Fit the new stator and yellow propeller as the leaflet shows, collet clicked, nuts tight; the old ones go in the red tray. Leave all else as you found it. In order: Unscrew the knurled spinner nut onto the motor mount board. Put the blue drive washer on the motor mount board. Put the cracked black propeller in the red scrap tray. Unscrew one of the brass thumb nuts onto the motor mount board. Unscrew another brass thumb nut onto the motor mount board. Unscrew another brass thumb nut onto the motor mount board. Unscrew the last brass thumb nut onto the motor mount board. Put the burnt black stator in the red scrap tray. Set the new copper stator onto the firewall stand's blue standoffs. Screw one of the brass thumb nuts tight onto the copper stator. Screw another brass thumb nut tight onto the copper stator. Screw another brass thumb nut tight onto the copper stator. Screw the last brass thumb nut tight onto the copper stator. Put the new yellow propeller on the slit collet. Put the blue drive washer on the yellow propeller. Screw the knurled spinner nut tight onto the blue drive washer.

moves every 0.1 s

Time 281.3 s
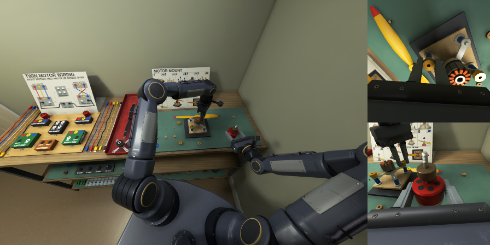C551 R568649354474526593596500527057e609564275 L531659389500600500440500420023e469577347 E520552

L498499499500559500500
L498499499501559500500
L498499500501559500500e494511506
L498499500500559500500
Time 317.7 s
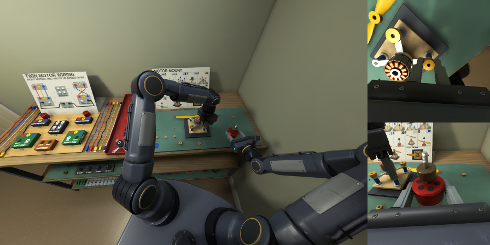C551 R568649354474526593596500527057e609563275 L533658369500600500566500425023e469564339 E520552

L498499499500559501500e490513511
L498499499500558501500
L498499499500559500500
L498499499501559500500
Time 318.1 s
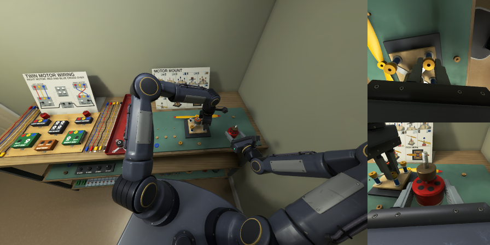C551 R568649354474526593596500527057e609564275 L533659369500600500483500402023e465569343 E520552

L498499499501559500500
L498499499500560500500e492514509
L498499500500559500500
L498499500500558500500
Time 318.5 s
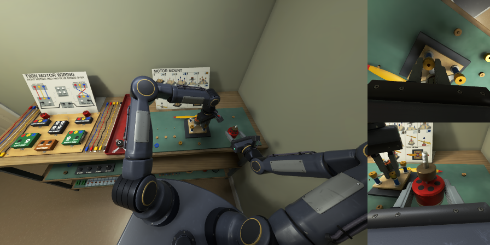C551 R568649354474526593596500527057e609564275 L533659369500600500408500462023e462574347 E520552

L498500500501559500500e494514508
L498500500501559500500
L498500500500554500500
L498499500500535500500
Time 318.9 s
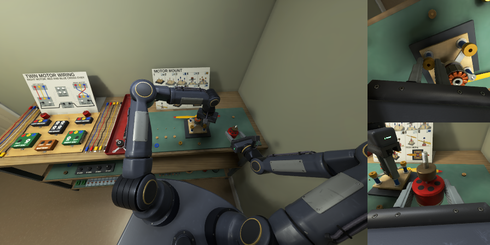C551 R568649354474526593596500527057e609564275 L533659369500600500408500538023e459579349 E520552

hold
hold
hold
L499499500500500500510
L499499500500500500509
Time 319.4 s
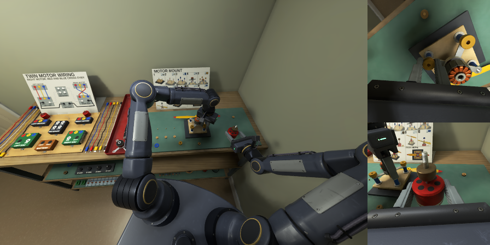C551 R568649354474526593596500527057e609564275 L533659369500600500417500556023e459580350 E520552

hold
hold
hold
L499500499
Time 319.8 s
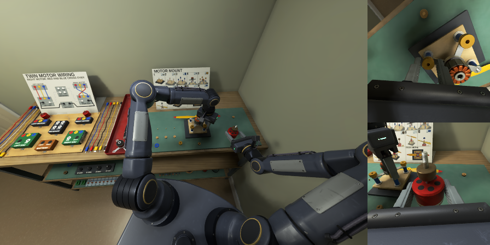C551 R568649354474526593596500527057e609564275 L533659370500600500417500556032e459580350 E520552

L499500498500486500500
L499500498500462500500e503495497
L500499499500446500500
L500499499500442500500
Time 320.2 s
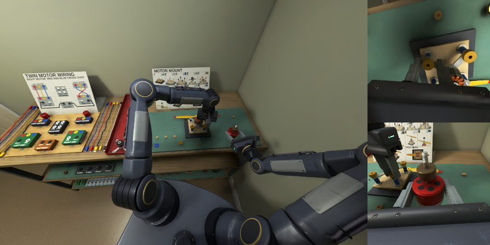C551 R568648354474526593596500527057e609563275 L533659369500600500401500511032e460577348 E520552

L500499499500441500500e506490495
L499499498500441500500
L499499499500442500500
L500499499500442500500
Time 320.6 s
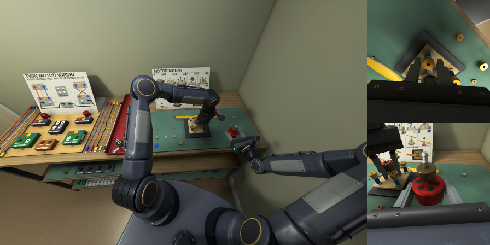C551 R568649354474526593596500527057e609564275 L533659369500600500423500437032e463572345 E520552

L499499500500442500500
L499499500500442500500e507492494
L499499499500441500500
L499499499500440500500
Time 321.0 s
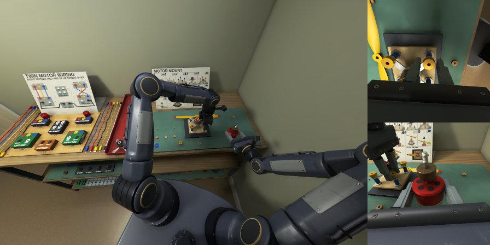C551 R568649354474526593596500527057e609564275 L533659369500600500500500400032e467567342 E520552

L500499499500441500500
L500499499500441500500
L499499499500441500500e509492492
L499499499500442500500
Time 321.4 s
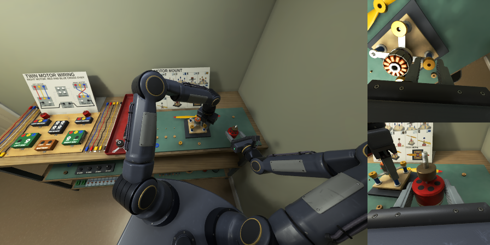C551 R568649354474526593596500527057e609564275 L532659369500600500585500448032e471562338 E520552

L499499499500442500500
L499499499500441500500
L499499499500441500500
L499499499500442500500e511495492
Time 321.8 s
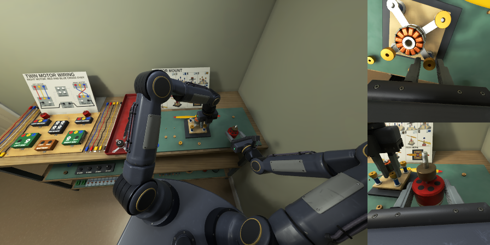C551 R568649354474526593596500527057e609564275 L532659369500600499594501534032e477558333 E520552

L500499499501442500500
L499500499501441500500
L499499499500441500500
L499499499500441499500
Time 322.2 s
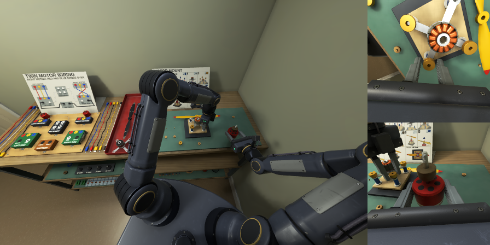C551 R568649354474526593596500527057e609564275 L532659369500600500543500590032e482556328 E520552

L499499499500455500469
L499499499500480500500e503500499
hold
hold
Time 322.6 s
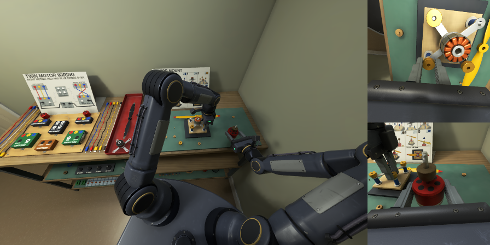C551 R568649354474526593596500527057e609564275 L533659369500600500492500600023e485555326 E520552

L499500499500500500500
hold
L499500499500514500500
L499500499500538500500
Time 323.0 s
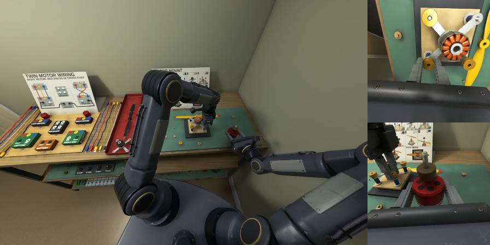C551 R568649354474526593596500527057e609564275 L533659369500600500500500600023e484555326 E520552

L499500499500553500500
L499500499500558500500
L499500499500558500500
L499500499500558500500e485509513
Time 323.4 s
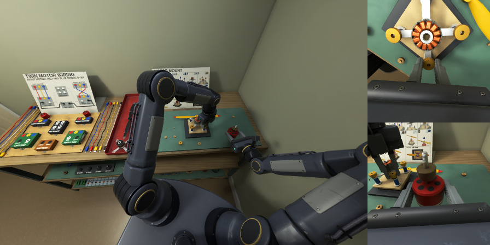C551 R568649354474526593596500527057e609564275 L533659369500600500582500557023e479557331 E520552

L499500499500559500500
L499500499500559500500
L498500499500559500500
L498500499500559500500
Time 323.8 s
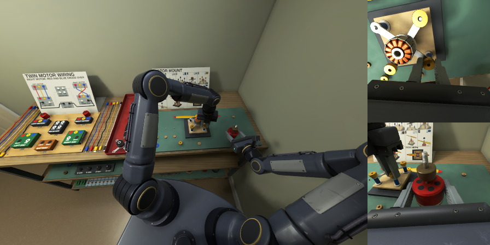C551 R568649354474526593596500527057e609563275 L533659369500600500596500472023e473561335 E520552

L498500499500558500500
L498500499500559500500e488513513
L498500499500559500500
L498500499500559500500
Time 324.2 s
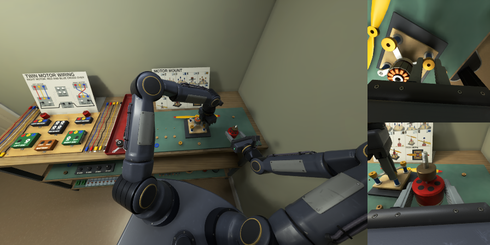C551 R568649354474526593596500527057e609564275 L533659369500600500547500412023e468565340 E520552

L498500499500558500500
L498500499500558501500
L498500499500559501500e492514510
L498500499500559500500
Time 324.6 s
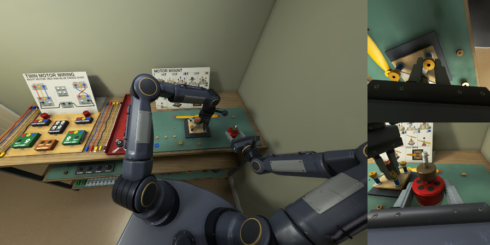C551 R568649354474526593596500527057e609564275 L533659369500600500451500413023e464570344 E520552

L498500499500558500500
L498500500500558500500
L498500500500558500500e493514508
L498500500500558500500
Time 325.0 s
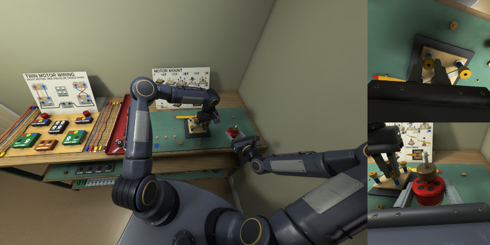C551 R568649354474526593596500527057e609564275 L533659369500600500404500473023e461575347 E520552

L498500500500559500500
L498500500501560500500e495514507
L498500500501545500500
L498500500500522500500
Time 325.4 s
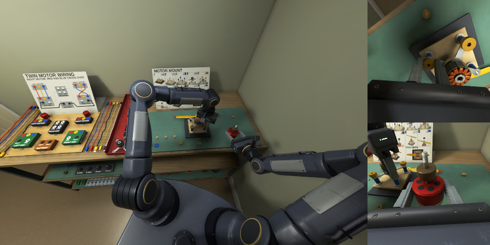C551 R568648354474526593596500527057e609563275 L533659369500600500416500554023e459580350 E520552

hold
hold
L499500500500500500510
L499500500500500500509
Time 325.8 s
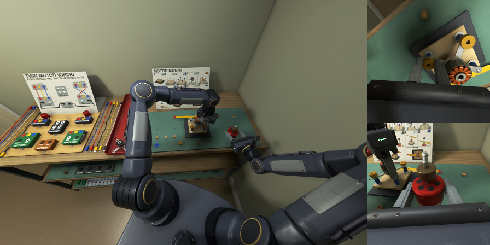C551 R568648354474526593596500527057e609563275 L533659369500600500417500556023e459580350 E520552

hold
hold
L499499498500495500500
L499499498500474500500
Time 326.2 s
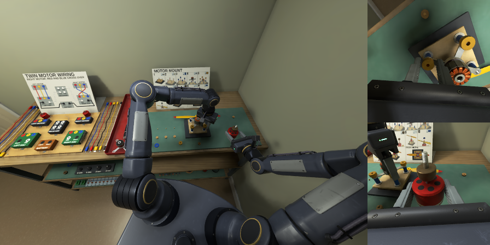C551 R568648354474526593596500527057e609563275 L532659369500600500413500549032e459580350 E520552

L499499499500453500500
L500499499500444500500e506491496
L500499499500441500500
L499499500500440500500
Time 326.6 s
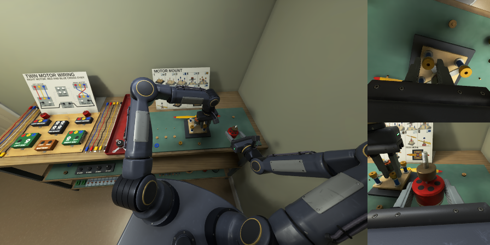C551 R568649354474526593596500527057e609564275 L533659369500600500403500477032e461576347 E520552

L499499499500442500500
L500499499500442500500e507491494
L500499499500442500500
L499499499500441500500
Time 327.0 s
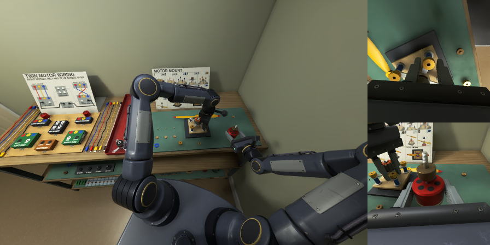C551 R568649354474526593596500527057e609564275 L533659369500600500468500405032e464570344 E520552

L499499499500442500500
L499499499500442500500e509491493
L500499499500442500500
L499499499500442500500
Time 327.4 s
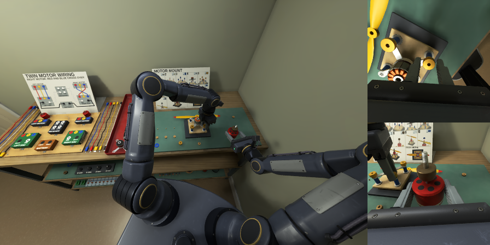C551 R568649354474526593596500527057e609564275 L533659369500600500554500416032e468565340 E520552

L499499499500442500500
L499499499500442500500e509493493
L500499499500440500500
L499500499500441500500
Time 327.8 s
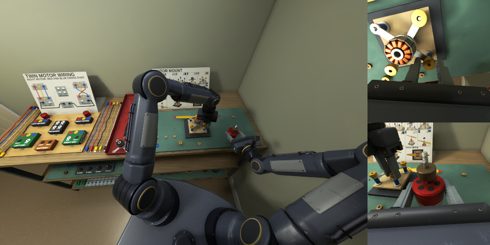C551 R568649354474526593596500527057e609564275 L533659369500600500599500489032e473561336 E520552

L499499499500442500500
L499499499500441500500
L499499500501441500500e511494491
L499499499501442500500
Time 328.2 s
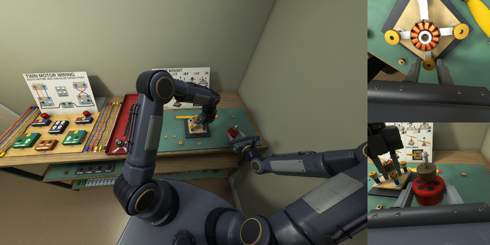C551 R568649354474526593596500527057e609564275 L532659369500600500571500571032e478558332 E520552

L499499499500442499500
L500499499500441499500
L499499499500446500469
L499499499500466500500
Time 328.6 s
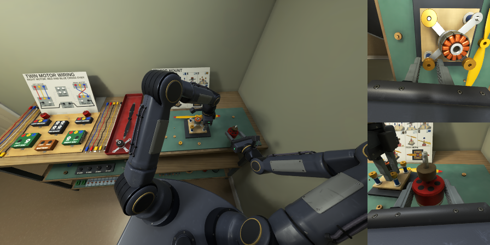C551 R568649354474526593596500527057e609564275 L532659369500600500496500600030e484555326 E520552

hold
L499500500500499500500
L499500499500504500500
L499500499500525500500
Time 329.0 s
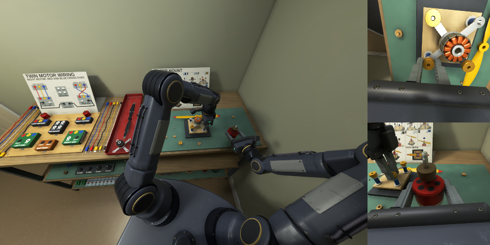C551 R568649354474526593596500527057e609564275 L533659369500600500499500600023e485555326 E520552

L499500499500548500500
L499500499500558500500e485508514
L499500499500559500500
L499500499500559500500
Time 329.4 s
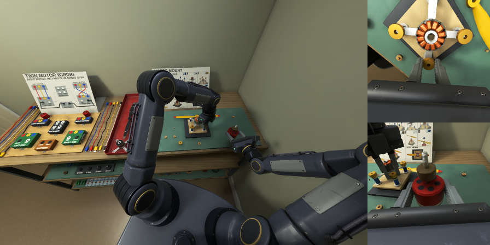C551 R568649354474526593596500527057e609564275 L533659369500600500575500566023e479557331 E520552

L499500499500559500500
L499500499500559500500
L499500499500558500500e487510513
L498500499500559500500
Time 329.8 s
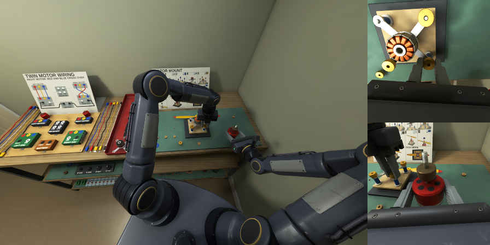C551 R568649354474526593596500527057e609564275 L533659369500600500598500482023e473561335 E520552

L498500499500558500500
L498500499500559500500
L498500499500559500500
L498500499500558500500e490513511
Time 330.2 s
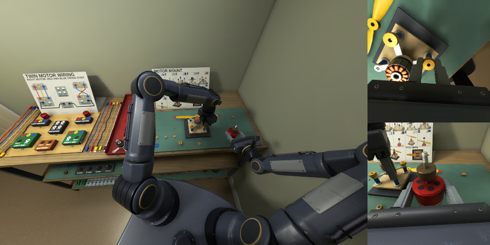C551 R568649354474526593596500527057e609564275 L533659369500600500548500412023e469564339 E520552

L498500499500559500500
L498500499500559500500
L498500499500558500500
L498500499500559500500e492514510
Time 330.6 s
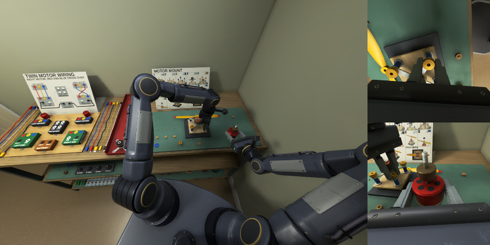C551 R568649354474526593596500527057e609564275 L533659369500600500462500408023e465569343 E520552

L498500499501558500500
L498500500501559500500
L498500500501559500500e493514508
L498500500500559500500
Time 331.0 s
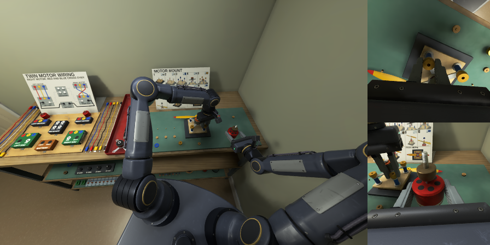C551 R568649354474526593596500527057e609564275 L533659369500600500404500472023e461575347 E520552

L498500500500560500500
L498500500500559500500
L498500500501555500500e495514507
L498500500501534500500
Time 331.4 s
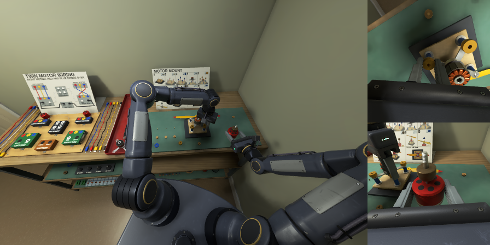C551 R568649354474526593596500527057e609564275 L533659369500600500415500552023e459580350 E520552

hold
L499500500500501500500
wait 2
L499500500500500500510
L499500500500500500509
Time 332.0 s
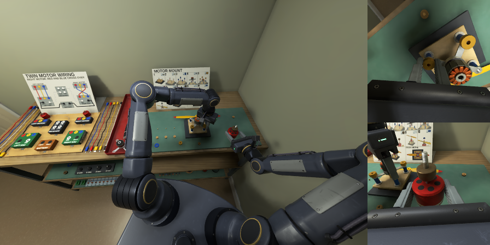C551 R568649354474526593596500527057e609564275 L533659369500600500417500556023e459581350 E520552

L499500500500499500500
hold
L499500499
hold
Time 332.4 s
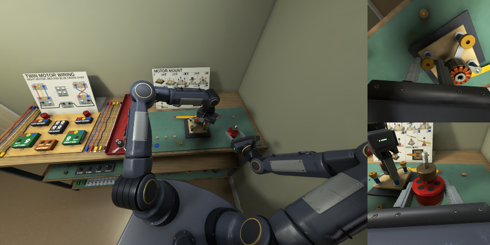C551 R568649354474526593596500527057e609564275 L533659370500600500417500556032e459581350 E520552

L499499498500496500500
L500499499500475500500
L500499499500453500500
L499499499500443500500
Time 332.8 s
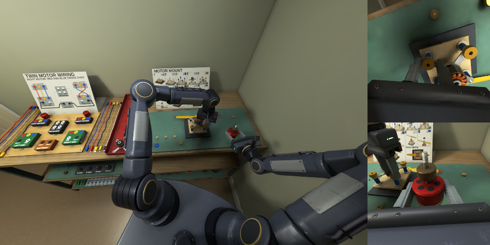C551 R568649354474526593596500527057e609564275 L533659369500600500405500532032e460578349 E520552

L499499499500442500500e505490495
L499499499500441500500
L499499499500442500500
L500499499501441500500e508490494
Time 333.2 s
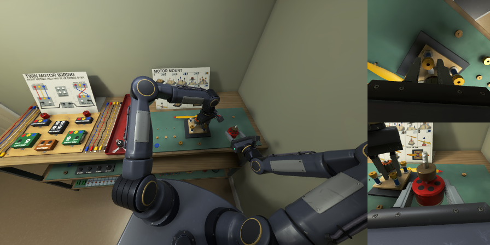C551 R568649354474526593596500527057e609564275 L532659369500600500422500437032e463573346 E520552

L500499499500441500500
L499500499500440500500
L499499500500442500500
L500499499500442500500
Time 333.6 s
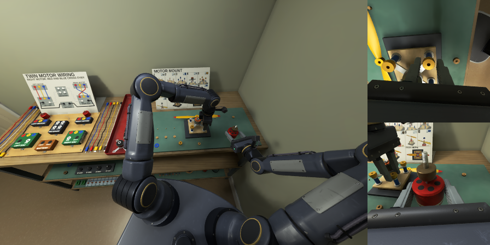C551 R568649354474526593596500527057e609564275 L533659369500600500501500400032e466568342 E520552

L499499499500442500500e508492493
L499499499500443500500
L499499499500442500500
L500499499500442500500
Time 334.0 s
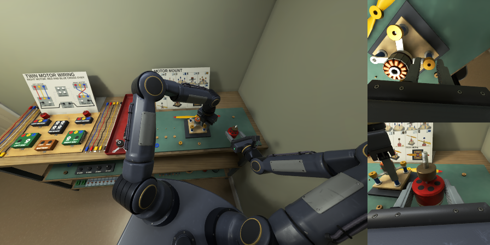C551 R568649354474526593596500527057e609564275 L533659369500600500578500438032e470564339 E520552

L499499499500441499500
L499499499500441499500e509493492
L499499499500442500500
L499499499500441500500
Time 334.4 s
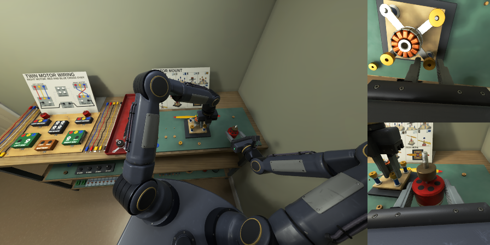C551 R568649354474526593596500527057e609564275 L532659369500600500597500523032e475560334 E520552

L500499499500441500500
L499499499500442500500
L499499500500441500500e512496491
L499499500500442500500
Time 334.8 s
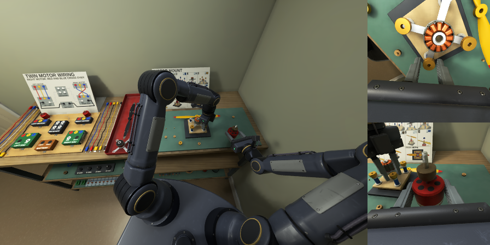C551 R568649354474526593596500527057e609564275 L532659369500600500553500585032e481556329 E520552

L499500499500446500469
L499499499501466500500
L499499499501488500500
hold
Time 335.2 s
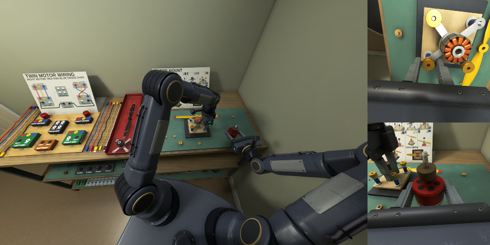C551 R568648354474526593596500527057e609563275 L532659369500600500492500600032e485555326 E520552

hold
hold
hold
hold
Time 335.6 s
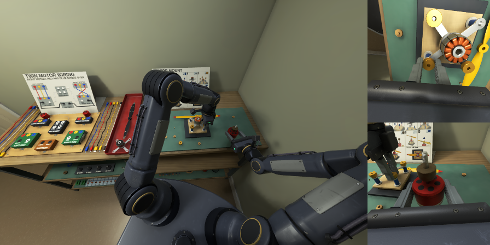C551 R568649354474526593596500527057e609564275 L532659369500600500492500600023e485555326 E520552

L499500499500504500500
L499500499500525500500
L499500499500547500500
L499500499500557500500e485508515
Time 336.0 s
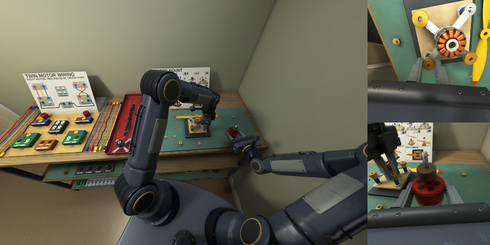C551 R568649354474526593596500527057e609564275 L532659369500600500529500596023e482556328 E520552

L499500499500559500500
L499500499500558500500
L499500499500559500500
L499500498500559500500
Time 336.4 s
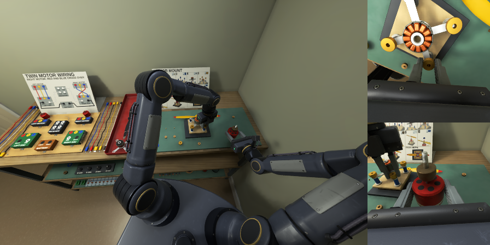C551 R568649354474526593596500527057e609564275 L533659370500600500593500538023e476559333 E520552

L499500498500559501500
L499500498500559501500e488512513
L498500498500559501500
L498500498500559501500
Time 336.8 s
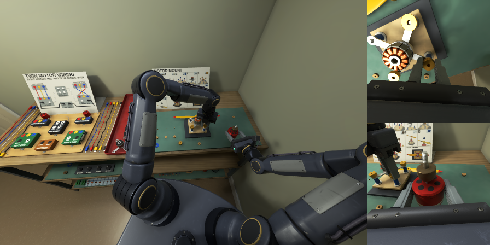C552 R568649354474526593596500527057e609563275 L533659369500600501587500451023e470563338 E520552

L498500498500558501500
L498500498500559501500
L498500499500558501500
L497500499500558501500e491514511
